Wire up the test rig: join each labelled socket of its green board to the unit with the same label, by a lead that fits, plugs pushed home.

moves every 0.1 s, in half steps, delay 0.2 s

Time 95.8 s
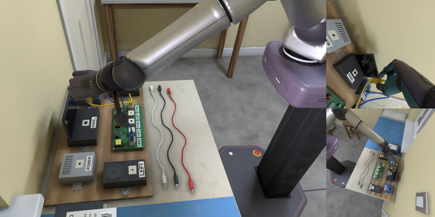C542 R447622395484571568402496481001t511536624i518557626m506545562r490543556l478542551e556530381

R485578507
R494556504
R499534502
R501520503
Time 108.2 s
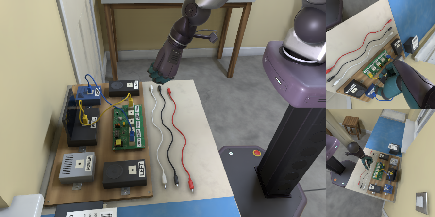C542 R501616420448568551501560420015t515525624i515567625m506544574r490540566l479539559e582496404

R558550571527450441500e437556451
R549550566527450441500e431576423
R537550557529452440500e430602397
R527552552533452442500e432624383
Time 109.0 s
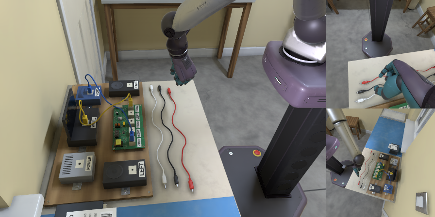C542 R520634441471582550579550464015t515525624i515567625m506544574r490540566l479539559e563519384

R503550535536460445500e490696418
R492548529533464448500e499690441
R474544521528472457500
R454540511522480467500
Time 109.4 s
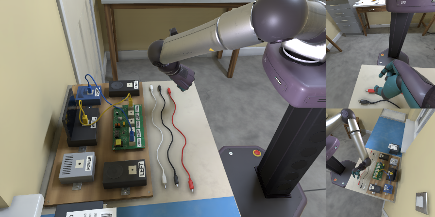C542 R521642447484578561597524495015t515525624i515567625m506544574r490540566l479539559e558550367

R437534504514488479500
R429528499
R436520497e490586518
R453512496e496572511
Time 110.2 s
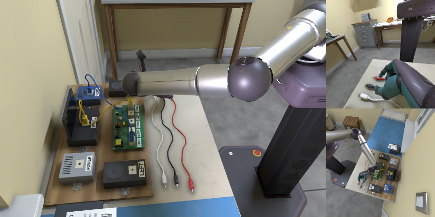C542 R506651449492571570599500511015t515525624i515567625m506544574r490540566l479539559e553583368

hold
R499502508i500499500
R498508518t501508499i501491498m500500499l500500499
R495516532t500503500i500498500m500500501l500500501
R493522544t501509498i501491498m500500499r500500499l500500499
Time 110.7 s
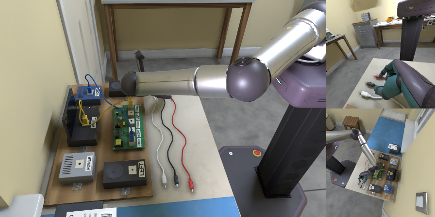C542 R505652449492571570599500511015t515525624i515567625m506544574r490540566l479539559e552583369

R491528545t500498501i499502501m500500501r500500501l500500501
R492530542t501508498i501492498m500500499r500500499l500500499
R497528528t499497501i499505501m500500501r500500501l500500501
R499526515t500497501
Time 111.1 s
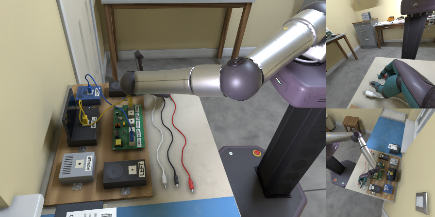C542 R504655455492571570599500511005t515532623i516560624m506544574r490540565l478539559e549586373

R502520507
R501514503
hold
hold
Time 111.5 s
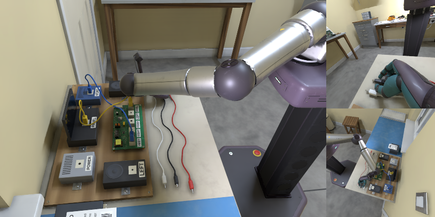C542 R503660458492571570599500511010t515529624i515564625m506544575r490540566l478539560e548589376

hold
Rt499506500i500496500
R504500501
Ri500495500
Rt499505500i500495500
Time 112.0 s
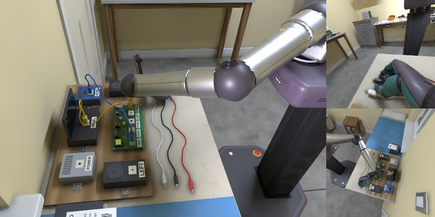C542 R503661458492571570599500511009t516530625i515564625m506544575r490540566l478539560e548589376

Rt499505500i501495500
Rt499503500i500498500
Rt500511496i502490496m500500499r500500499l501500499
Rt501521491i504480491m500500497r500500497l501500497
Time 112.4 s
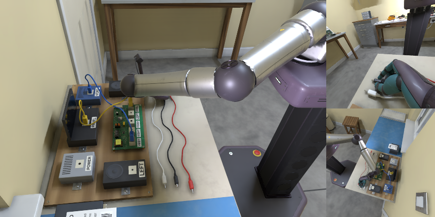C542 R503661458492571570599500511002t516535625i516559626m506544574r490540566l478539560e548589376

R505496504t501523490i504478490
R508490503499500502500t500515494i501485494m500500497r500500497l501500497
R520480505497502503500t500511496i499489496m500500497r500500497l501500497
R537470504495504507500t501510497m500500497r500500497
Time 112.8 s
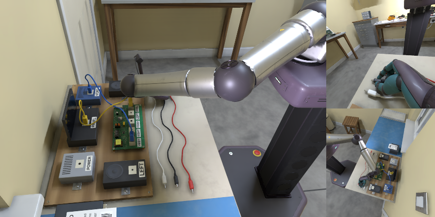C542 R503661458492571570599500511000t516537624i519558625m506544572r490540564l479539558e548589376

R557464505491506514500m500500497r500500497l500500498
R575460503486510521500m500500497r500500497l500500498
R579460493478516533500
R573460479468522544500m500500497r500501498l500501498
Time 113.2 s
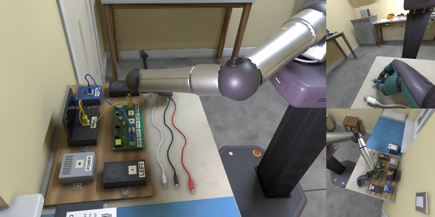C542 R508657459490572568599504510000t514536624i516558625m506544569r490540560l479539555e550585372

R552462459457528557500t502512496m500500497
R531460441445532566500t502514495i502486495r499501498
R509460431437532571500t502517494i502484494m500501498r499501499l500501499
R491462427433532570500t502519493i503482493m500501498
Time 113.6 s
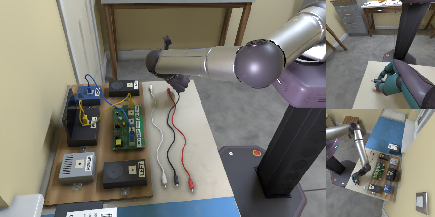C542 R519651455479579558596528496000t514536624i516558625m506544565r491540558l479540552e555567365

R477468426433530566500t503520492i504480492r500502499l500501499
R465474429430528561500t503522491i504478490l500501499
R455478429431526552500
R448480431431526546500e480434588
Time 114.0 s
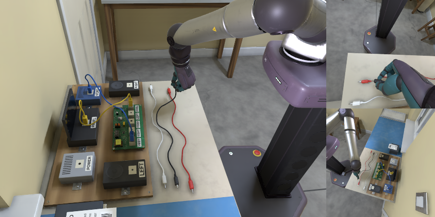C542 R518645442455583533575556464000t514537624i517558625m506545563r490541557l478541551e559539371

R443480432433526536500t506521492
R441480431433526528500
R439480430435526522500
R438480430436528514500
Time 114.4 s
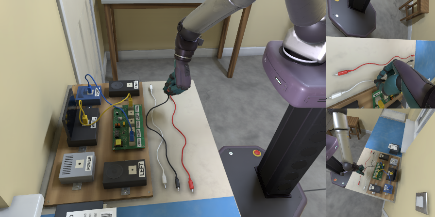C542 R509642429436576511551553432000t513537624i519557625m506545563r490543556l478542551e556525386

R438482430438530508500
R438482428441532501500t506522491
R439488432446532498500
R437496438455530495500
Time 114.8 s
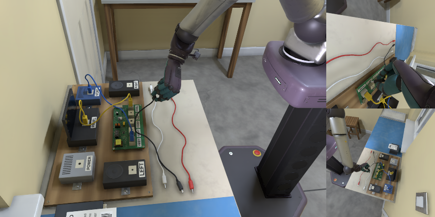C542 R498638417429570496533528410000t513537624i519557625m506545563r490543556l478542551e552523396

R440508452465524496500t507522491
R447520465478518497500
R459528479486510497500
R470530488
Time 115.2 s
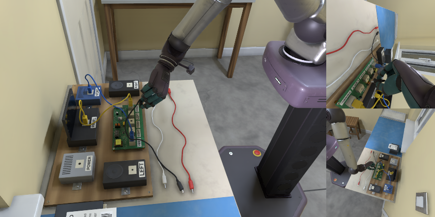C542 R488637406429570490516502401000t514537624i519557625m506545563r490543556l478542551e548525400

R484526497497502501500t506516495i500485494r500501499
R494520500t505510497i498490497
Ri499490497
R502506501i501490497
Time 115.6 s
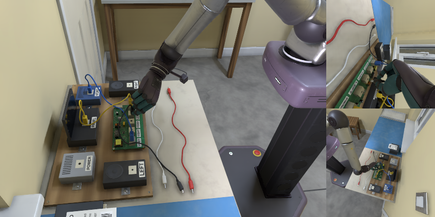C542 R482642403429570489512496401000t516537624i518557625m506545563r490543556l478542551e544531401

Rt500510497
hold
hold
hold
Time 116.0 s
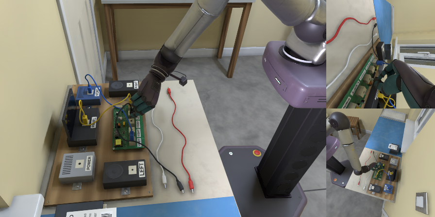C542 R481644403429569489512496401000t519536624i516558626m507545562r490543555l478542551e543532401

R500500500505500504500t499510497
R501502498512500508500e509502475
R500504494517500512500
R502504494519500513500
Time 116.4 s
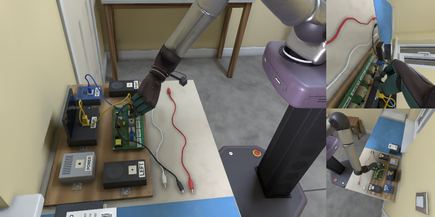C542 R481644403429569489512497401001t518536624i516558626m507545562r490543555l478542551e543532401

R501502496514500509500
Rt499510497i502489496
hold
hold
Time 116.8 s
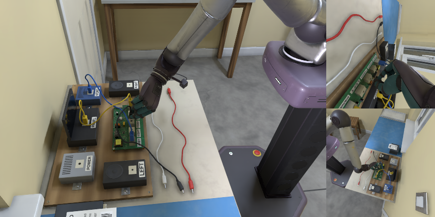C542 R481645402424565496512507401001t517536624i516558626m507545562r490543555l478542551e545532396

hold
R503500503493500502500
R504502506486500504500
R506504506
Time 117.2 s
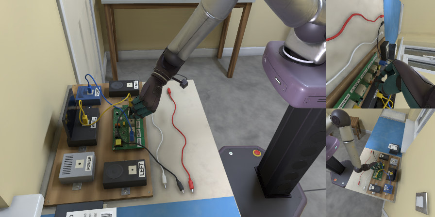C542 R481645402424565497511508401001t516536625i516558625m507545562r490543555l478542551e546532395

R504506506
R502504501
R498504499
R496502499
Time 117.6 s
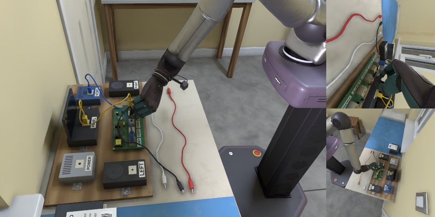C542 R481645403423564493511503401001t516536625i516558625m507545562r490543555l478542551e544534398

R496502499498500499500
R500502500
R501504503
R503508503
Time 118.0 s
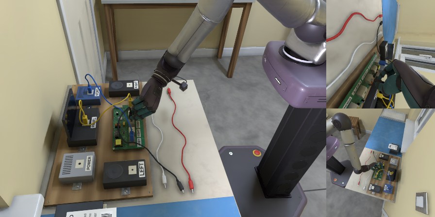C542 R481646402423563493511502401001t516536625i516558625m507545562r490543555l478542551e543535398

R503510503t501513496i502487495
Rt501515495i502485494
Rt503517494i503482493
Rt503519493i503480492
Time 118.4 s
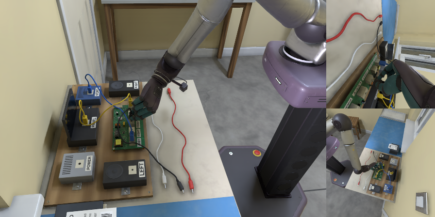C542 R481646402423563492511501401000t514536624i516558625m507545562r490543555l478542551e543535398

Rt504521492i504478491
Rt504521491i504477490
hold
R501504504500500500500t505523490i505475488
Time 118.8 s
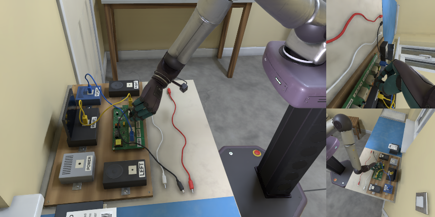C542 R481647402423563492512501401000t513537624i516558625m507545562r490543555l478542551e543536398

R504504506496500501500
R504506508494500500500
R504508508
R502510507496500499500
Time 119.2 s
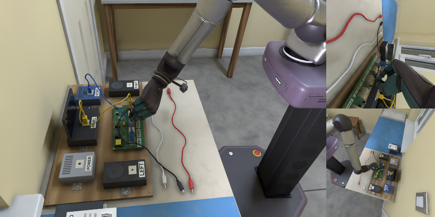C542 R481647402423563491512501401000t514537624i516558625m507545562r490543555l478542551e542536399

R500510506
R498510506496500499500
R498512506
R498512506
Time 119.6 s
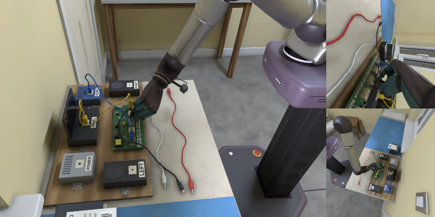C542 R481648402423563489512497401000t513537624i516558625m507545562r490543555l478542551e541537400

hold
hold
R501504504t505517494i504480492
R501500504t502506498i501493498
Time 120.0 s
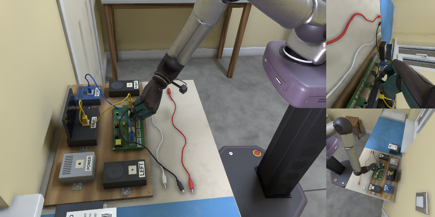C542 R481648402423563488512496401000t513538623i516558625m507545562r490543555l478542551e540538401

Rt500499500i499501500
R501500504501500496500t499497500i497503500
R497494501501500484500t500495500i499504499
R494486500502498469500
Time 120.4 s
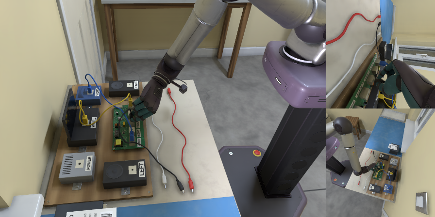C542 R481648402423563488512496401000t513537624i516560626m507545562r490543555l478542551e541538401

R490478499504498453500
R488474498505498443500t501498500m500500502r500499502l500499501
R485474499506498441500t502498501i500500501m500499507r500498506l501498505
R487480500506498447500m500499505r500498505l500498504
